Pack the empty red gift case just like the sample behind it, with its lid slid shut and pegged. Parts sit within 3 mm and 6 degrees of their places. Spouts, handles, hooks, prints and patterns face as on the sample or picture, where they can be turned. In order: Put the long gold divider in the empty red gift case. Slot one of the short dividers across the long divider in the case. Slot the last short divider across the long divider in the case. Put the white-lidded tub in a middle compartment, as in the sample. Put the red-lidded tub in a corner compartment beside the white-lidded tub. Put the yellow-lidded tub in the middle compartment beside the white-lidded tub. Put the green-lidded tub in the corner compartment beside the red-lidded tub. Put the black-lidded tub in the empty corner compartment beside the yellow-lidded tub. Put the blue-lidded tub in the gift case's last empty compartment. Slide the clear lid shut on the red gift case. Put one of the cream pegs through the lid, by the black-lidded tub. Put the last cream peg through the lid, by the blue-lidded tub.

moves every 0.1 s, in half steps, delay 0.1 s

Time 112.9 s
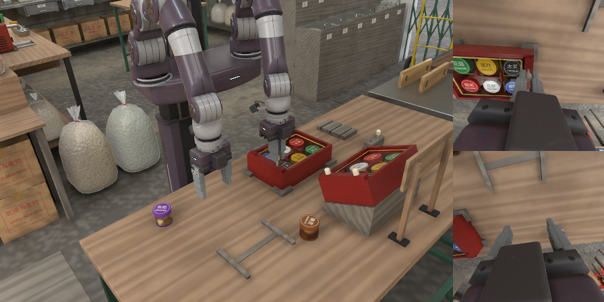C532 R482648447501600500423500436073e461537487 L528654490500600500415500447014e521541531

L499522504
L499522504
L499520504
L502516504
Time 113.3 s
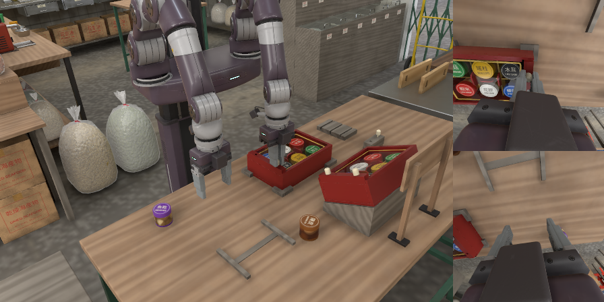C532 R481647447501600500423500436073e461537487 L528658490500600499415500447014e521544529

hold
hold
L502502504
L502494504
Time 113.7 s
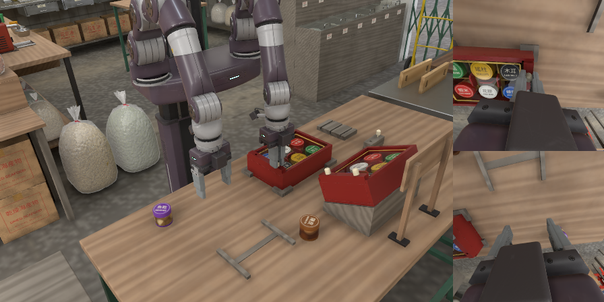C532 R481647448501600500423500436073e461537487 L528659490500600499415500447014e522545529

hold
L499492504
hold
hold
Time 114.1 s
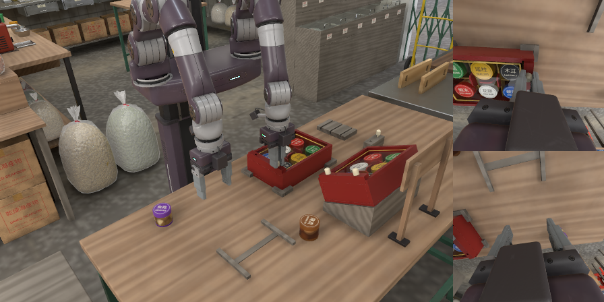C532 R482648447501600500423500436073e461537487 L528659490500600500415500447014e521544529

L500502503
L502508504
hold
L502506504500500500515
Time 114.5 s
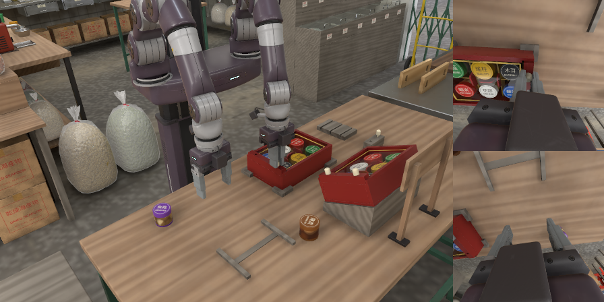C532 R481647448501600500423500436073e461537487 L528659490500600499415500447014e522545529

hold
hold
hold
L498494503
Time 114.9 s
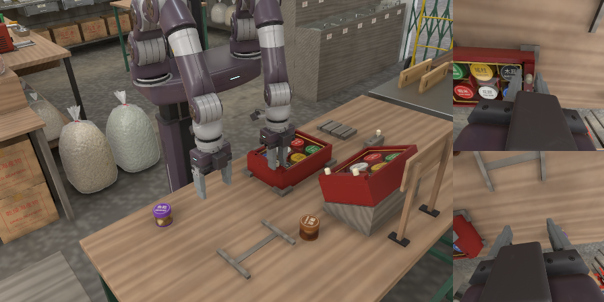C532 R482648447500600500423500436073e461537487 L528660490500600500415500447029e522545529

L498480503
L500466503
L505456504
L512454507
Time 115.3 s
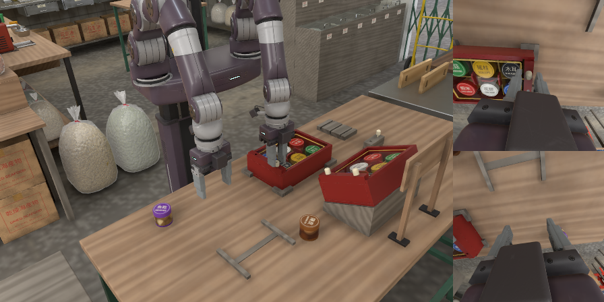C532 R481647447501600500423500436073e461537487 L528656490500600499415500447029e521542530

L535470523
L565490540
L591500555
L605498562501500498503
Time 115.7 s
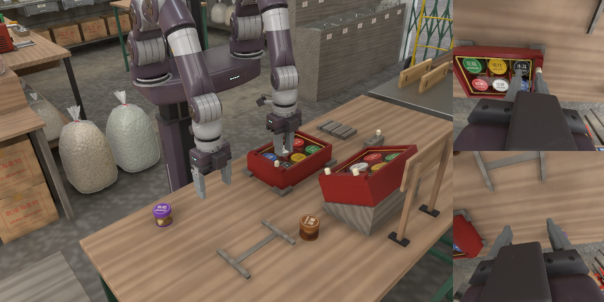C532 R481648447501600500423501436073e461537487 L536650495500600499415500447029e526537535

L612498567
L612498570
L612500567
L612500567
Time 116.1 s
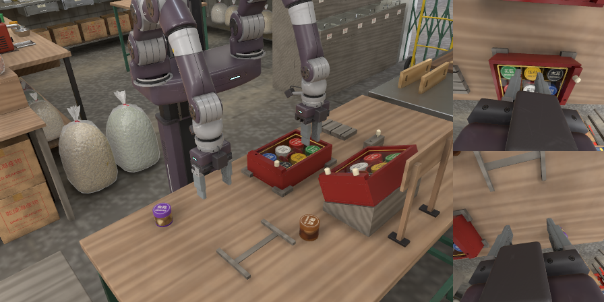C532 R482647447501600500423500436073e461537487 L559650508500600500415500447032e540535542

L614498568
L615498567
L612500567
L612500567
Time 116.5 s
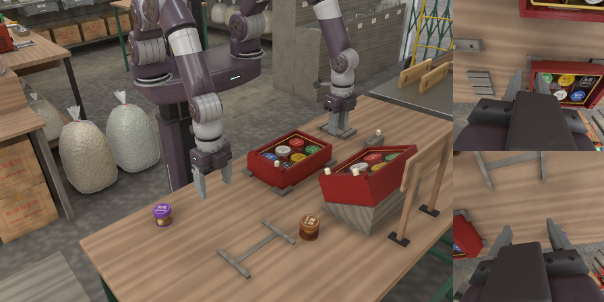C532 R482647447501600500423500436073e461537487 L583650523500600500415499447032e555536551

L612500567
L612500567
L610500566
L602504560
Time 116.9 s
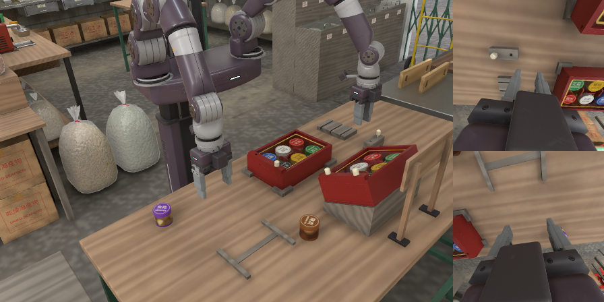C532 R482647447501600500423500436073e461537487 L607650537499600500415499447032e568541561

L577524547
L548544530
L522546514
L506534505
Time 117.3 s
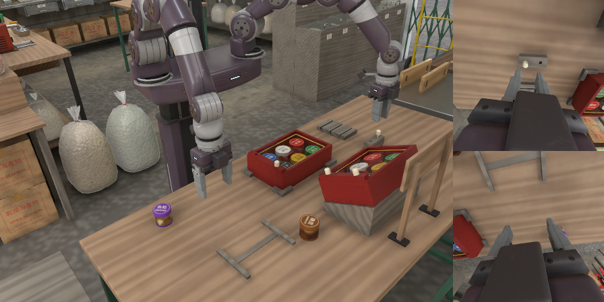C532 R482647448500600500423500436073e461537487 L624655547499600500415499447032e578551567

L499520502
L497508500
L497502500
hold
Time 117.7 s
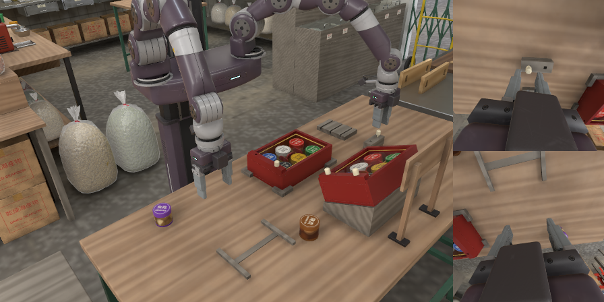C532 R482647448500600500423500436073e461537487 L625660548500600500415500447032e579555566

hold
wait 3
L496496499
hold
hold
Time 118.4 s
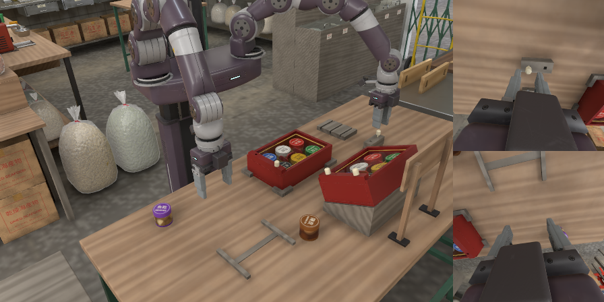C532 R482647448500600500423500436073e461537487 L625661547500600500415501447032e579555566

L497498500
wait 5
L496508502
L498520503
L498526503
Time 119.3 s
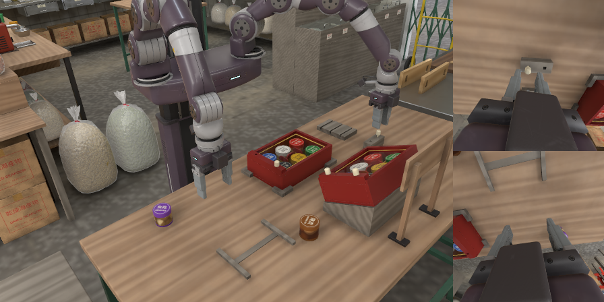C532 R482647448500600500423500436073e461537487 L625661547500600500415501447032e579556566

L499526502
L496522502
L497516500
L497510500
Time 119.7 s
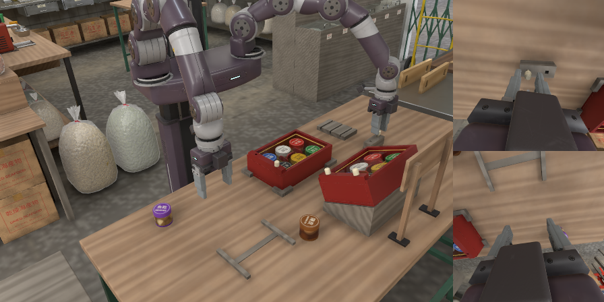C532 R482647448500600500423500436073e461537487 L625667548500600500415500447032e580561566

L499504502
L499500502
hold
L497498500500500500469
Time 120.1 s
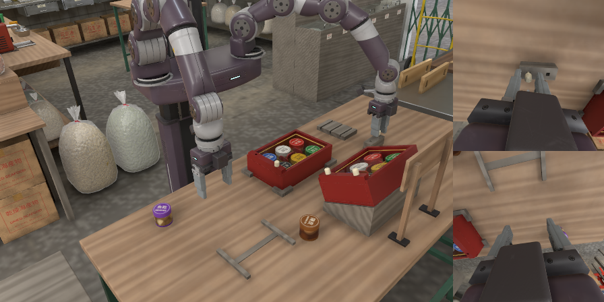C532 R482647448500600500423500436073e461537487 L625669548500600500415500447032e581562566

hold
hold
hold
hold
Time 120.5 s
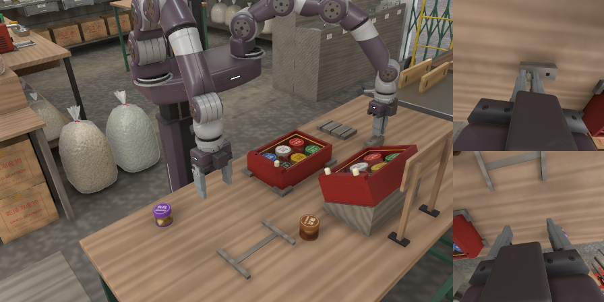C532 R482647448500600500423500436073e461537487 L625669548500600500415500447014e581562566

hold
L497482500
L497464500
L497442500
L497426500
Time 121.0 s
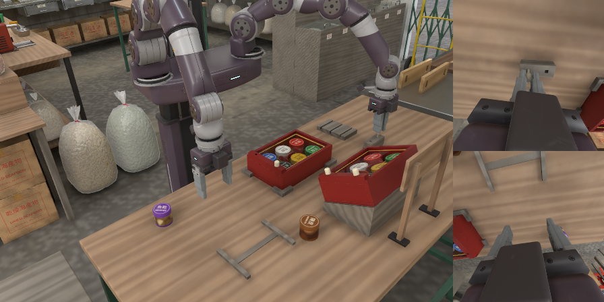C532 R482647448500600500423500436073e461537487 L625664547500600500415501447014e580559566

L493410500
L484406495
L453430486
L423460473
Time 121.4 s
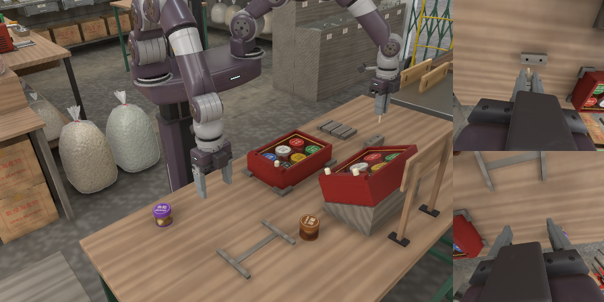C532 R482647448500600500423500436073e461537487 L623646547501600500415501447014e575546567

L397482464
L381492460
L376498459
L376498459
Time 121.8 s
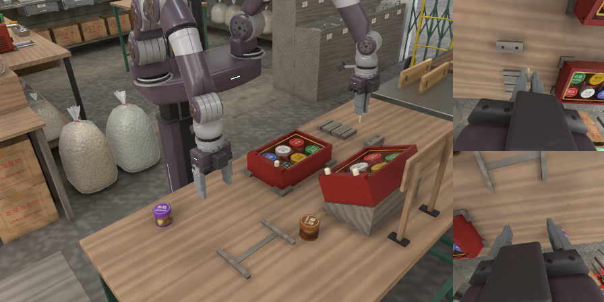C532 R482647447500600500423500436073e461537487 L601643539501600501415501447014e564534563

L376498459
L376498459
L376498459
L378500457
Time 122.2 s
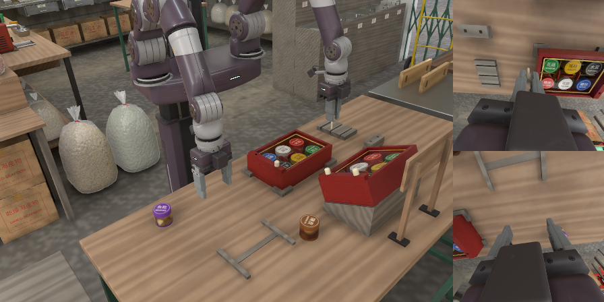C532 R482647447500600500423500436073e461537487 L575643529501600500415502447014e550528557

L379500458
L378498460
L376498459
L376500459
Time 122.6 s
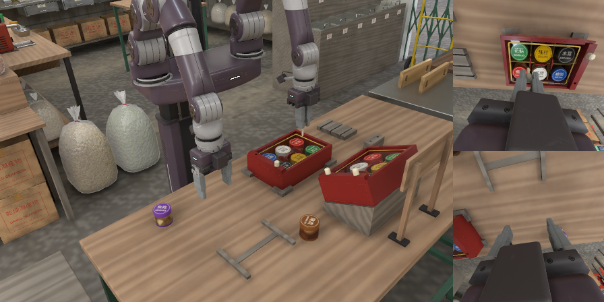C532 R482647447500600500423500436073e461537487 L549643520502600500415502447014e535525551

L376500459
L379500458
L393500464
L411504472
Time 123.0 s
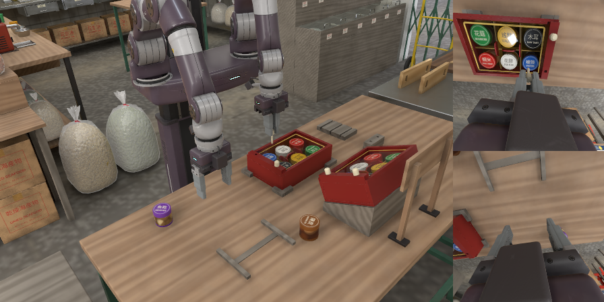C532 R482647447500600500423500436073e461537487 L523643511502600500415502447014e520526545

L445510484
L475516494
L491514498
L498508499
